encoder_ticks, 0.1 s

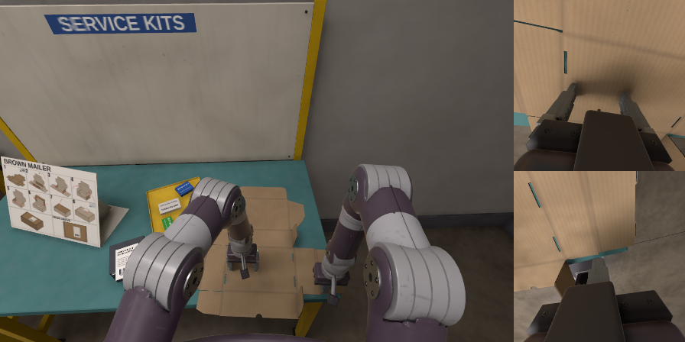R joints 5 39 39 104 -4 -2 1, 342 -211 61, -1 0 -100, -2 -100 0, 0. L joints -19 59 27 80 1 14 18, 429 57 15, -1 0 -100, -2 -100 0, 80. Torso joints 795. Base. Camera 21 0 894, 72 1 -70, 2 -100 0
2100,2497,2497,3228,2000,2027,2056,0,1826,2723,2360,2959,2055,2203,2248,80,795,0,0,2048

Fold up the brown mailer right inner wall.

2171,2554,2442,3157,2018,2094,1967,0,1826,2741,2357,2944,2048,2205,2256,80,794,0,0,2048
